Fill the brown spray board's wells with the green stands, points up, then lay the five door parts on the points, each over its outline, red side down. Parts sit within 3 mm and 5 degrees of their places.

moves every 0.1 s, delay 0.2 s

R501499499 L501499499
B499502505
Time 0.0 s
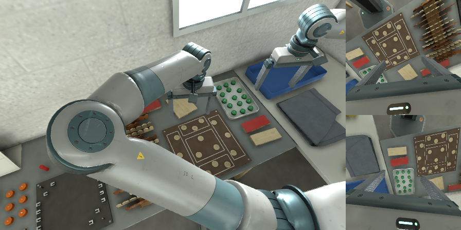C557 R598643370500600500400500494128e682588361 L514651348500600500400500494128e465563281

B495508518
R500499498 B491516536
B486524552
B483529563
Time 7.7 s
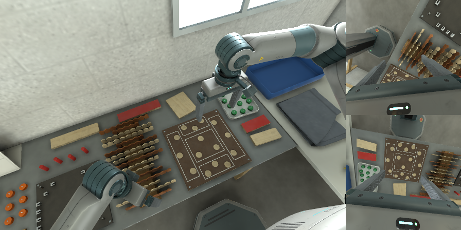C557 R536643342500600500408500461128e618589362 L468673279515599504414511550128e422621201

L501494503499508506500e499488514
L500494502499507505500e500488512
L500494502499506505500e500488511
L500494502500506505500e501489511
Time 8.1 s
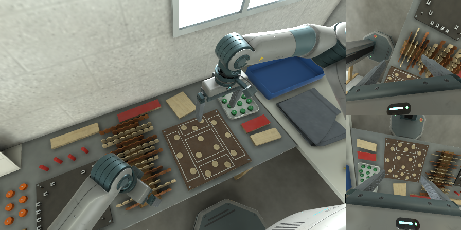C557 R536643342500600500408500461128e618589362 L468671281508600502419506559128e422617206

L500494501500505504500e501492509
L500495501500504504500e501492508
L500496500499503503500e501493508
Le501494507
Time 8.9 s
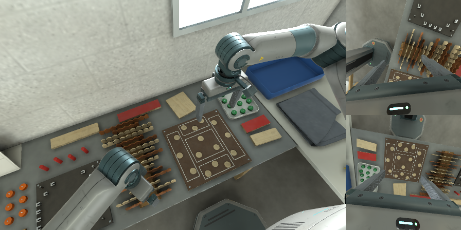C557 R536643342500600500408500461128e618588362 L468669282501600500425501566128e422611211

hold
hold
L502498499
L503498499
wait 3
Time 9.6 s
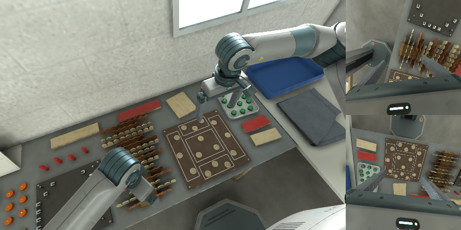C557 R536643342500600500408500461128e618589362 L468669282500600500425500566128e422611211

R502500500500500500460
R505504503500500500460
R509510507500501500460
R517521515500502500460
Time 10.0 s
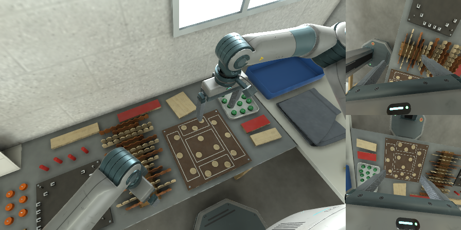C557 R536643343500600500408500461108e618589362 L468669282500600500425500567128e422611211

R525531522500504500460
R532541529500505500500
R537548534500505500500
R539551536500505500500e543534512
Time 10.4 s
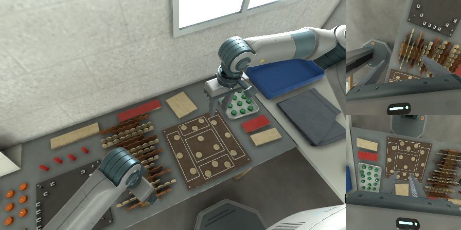C557 R541649347500600500407500463044e622592364 L468669282500600500425500567128e422611211

R540553537500505500500e542533509
R540553537501505500500
R540553537501506500500
R540553537501506500500
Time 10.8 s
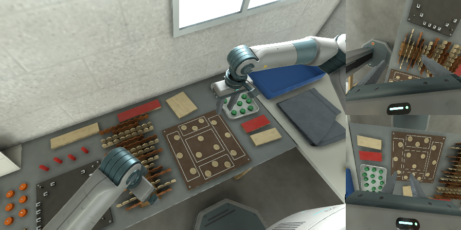C557 R554667360500600499405500469044e638605368 L468669282500600500425500566128e422611211

R540553537500506500500
R540553538500506500500
R540553538500505500500
R540553538501505500500
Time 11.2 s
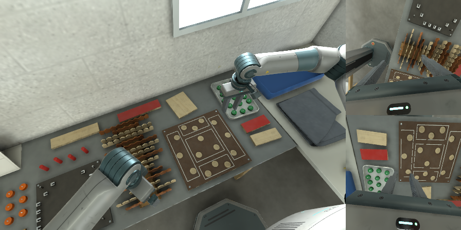C557 R564682371500600500403500474044e647613369 L468669282500600500425500566128e422611211

R539553537501505500500
R536552533501505500500e526526495
R531548528501505500500
R522538519
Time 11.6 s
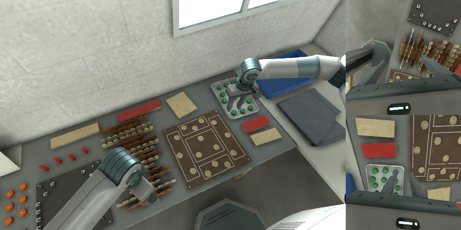C557 R577701384500600500402500481044e660625368 L468669282500600500425500566128e422611211

R513528511 L501499499
R506516504
hold
hold
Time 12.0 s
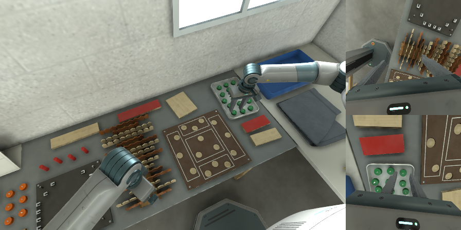C557 R582711389500600500401500483044e663629368 L468669282500600500425500566128e422611211

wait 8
R501498499
hold
R502498499
hold
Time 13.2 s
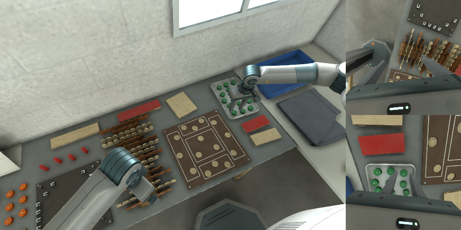C557 R582712389500600500401501483044e663630367 L468668282500600500425500566128e422611211

hold
R500503499500501501500
R499507498
R499512498
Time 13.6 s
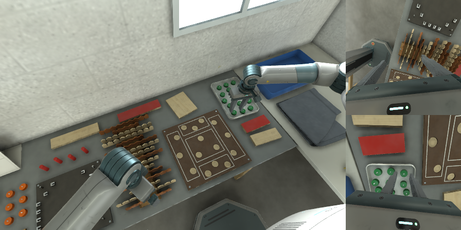C557 R582712389500600500401500484044e664630367 L468668282500600500425500566128e422611211

R500514498
R501513499
R501510500
hold
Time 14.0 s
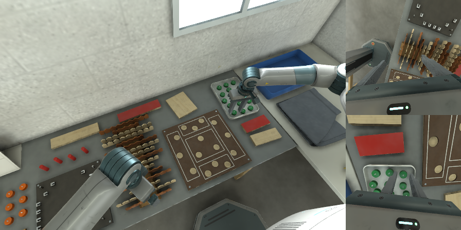C557 R582715389500600500401500484044e663632367 L468668282500600500425500566128e422611211

hold
hold
R501499499500500500474
hold
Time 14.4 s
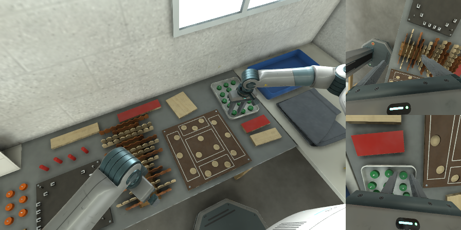C557 R582717389500600500401500484044e663633367 L468668282500600500425500566128e422611211

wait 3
R501493499
R500487498
R498479496
R494475491500500501500
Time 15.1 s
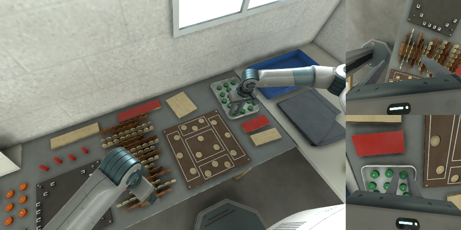C557 R582717389500600500401500484028e663633367 L468668282500600500425500566128e422611211

R485473480
R474475466499500502500
R463481454e475491506
R457488446499500502500
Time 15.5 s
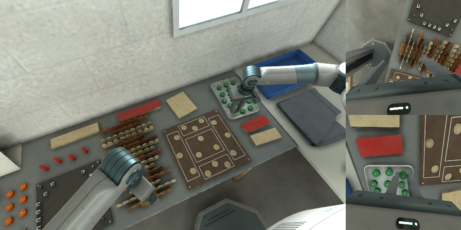C557 R580711387499600500401499484028e663630367 L468668282500600500425500566128e422611211

R454495441499500502500
R453498440
R452499439499500503500
R452499439
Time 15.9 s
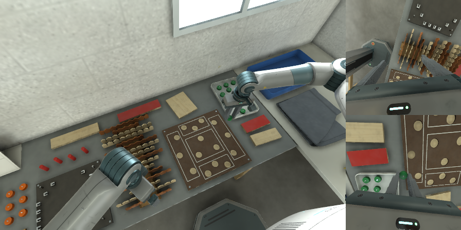C557 R568706372498600500401498485028e654628369 L468668282500600500425500566128e422611211

R452499439499500503500
R453499439e445503500
R453499440499500503500
R453499440
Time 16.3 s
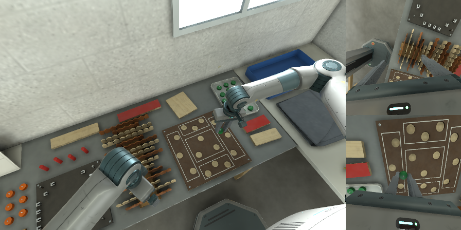C557 R553706353495600499401495485028e639630370 L468668282500600500425500566128e422611211

R453499440500500503500
R452500439500500503500
R452500440
R454502441499500503500
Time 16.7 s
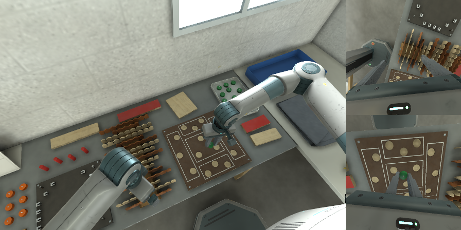C557 R539706335493600499401493485028e621630369 L468668282500600500425500566128e422611211

R460509448
R468516458
R479520472500500502500
R489518484
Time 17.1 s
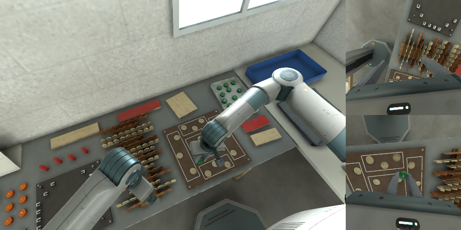C557 R524707316491600499402491485028e601633363 L468669282500600500425500566128e422611211

R496514493
R500510498
hold
hold
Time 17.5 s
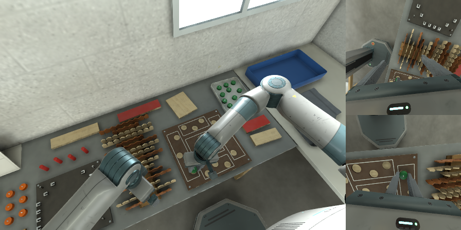C557 R519713309490599498402490485028e594638360 L468668282500600500425500567128e422611211

hold
hold
hold
hold
